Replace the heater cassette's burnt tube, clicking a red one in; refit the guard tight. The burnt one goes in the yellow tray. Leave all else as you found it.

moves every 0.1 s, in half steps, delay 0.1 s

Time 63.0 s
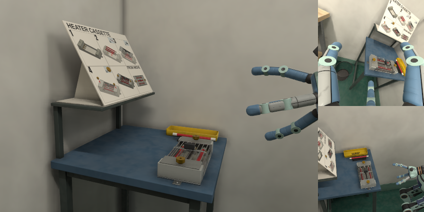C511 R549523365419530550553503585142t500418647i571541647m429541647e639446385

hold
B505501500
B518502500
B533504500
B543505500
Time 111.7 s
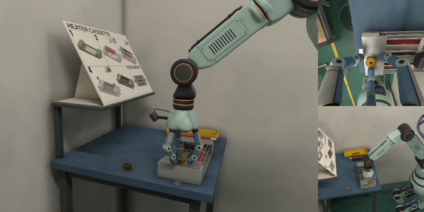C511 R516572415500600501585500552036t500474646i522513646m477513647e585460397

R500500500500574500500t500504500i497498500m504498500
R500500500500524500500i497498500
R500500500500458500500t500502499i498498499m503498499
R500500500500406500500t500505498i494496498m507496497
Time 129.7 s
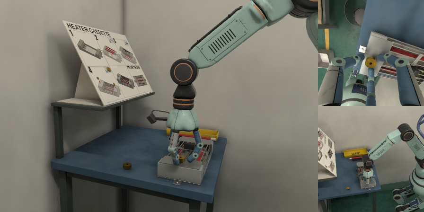C511 R516572415500600500563500578037t500474646i522513647m477514646e585460397

R500500500502618501500
R502500501502610501500t500504500i496497500m504498500
R500500500500572500500t500504500i496498500m504497500
R500500500500522500500t500501499i497499499m502498499
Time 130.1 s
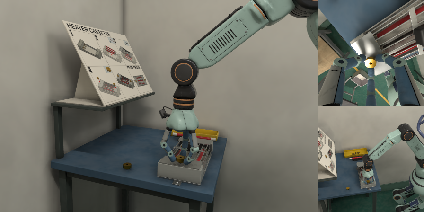C511 R516572415500600501600500507028t500478646i519510647m481512646e585459397

R500500500500460500500t500505498i493496497m506496497
R500500500500408500500
R500500500500384500500t500503499i496497498m504499498
R500500500501380498500t500503499m505500498
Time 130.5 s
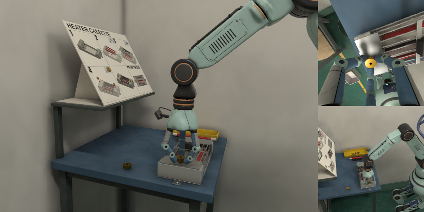C511 R516572415500600500589500545023t500480646i516510646m482509646e585459397

R500500500501380498500i496496498m506499498
R500500500498382499500t500504499
R500500500498382499500
R500500500500380500500m506499498
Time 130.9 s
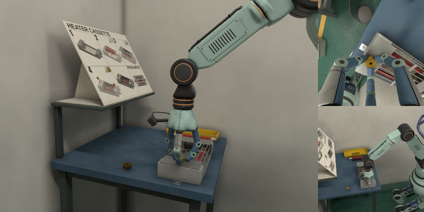C511 R516572415500600500521500598023t500480646i516509646m482509645e585460397

R500500500500380500500i495496498
R502500501500382500500
R502500501501382498500
R500500500501380498500
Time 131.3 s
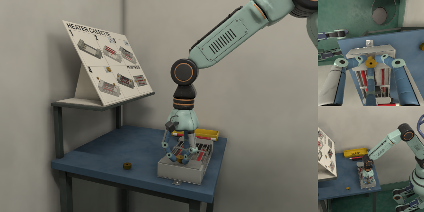C511 R516572415499600500437499578023t500480646i517509646m483509645e585459397

R500500500500380500500
R500500500498380499500
R500500500501380498500
R500500500501382498500i494495497m506500499
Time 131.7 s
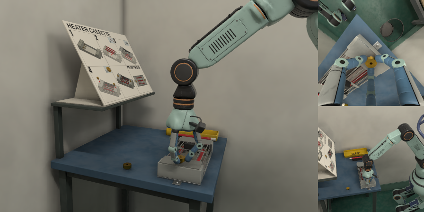C511 R516572415500600500400500499023t500480646i517510646m483510646e585459397

R500500500500382500500
R500500500500378500500
R500500500500378500500
R500502500501380498500
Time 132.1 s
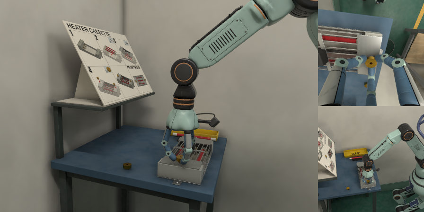C511 R516572415500600500438500421023t500480646i517509646m484511646e585459397

R500502500501380498500
R500500500500380500500
R500500500500380500500
R502500501500380500500
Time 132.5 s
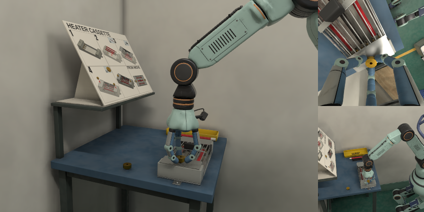C511 R516572415500600500524500403023t500480646i517509646m484511646e585459397

R500500500500382500500i493497497m504498498
R500500500501390498500
R500496500501432498500
R500490500500474500500
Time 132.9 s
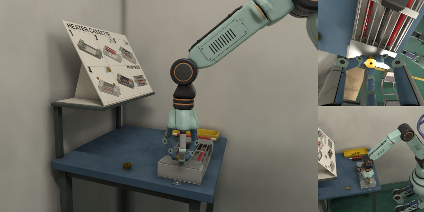C511 R516572415500600501587500451023t500480646i517510646m483510646e585460397

R502484501t500502499i495496497m504499498
R502480501t500501500i495497498m503500499
R500478500
R498480499
